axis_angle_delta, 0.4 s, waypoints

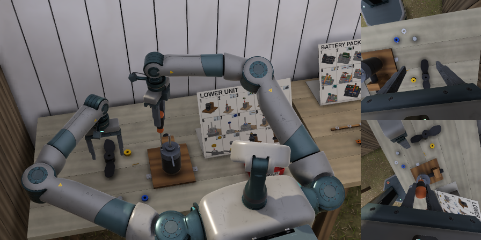R 568 159 1171, 0 0 -100, 80 -60 0, 29. L 590 374 1027, 0 0 -100, 10 100 0, 98. Camera -557 356 2287, 69 -17 -70, -27 -96 -3

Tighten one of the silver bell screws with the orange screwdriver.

right position: 0.1 -0.3 0.0; rotation: 0.00 0.00 1.00 59.9; gripper: 0.0
left position: 0.0 0.0 0.0
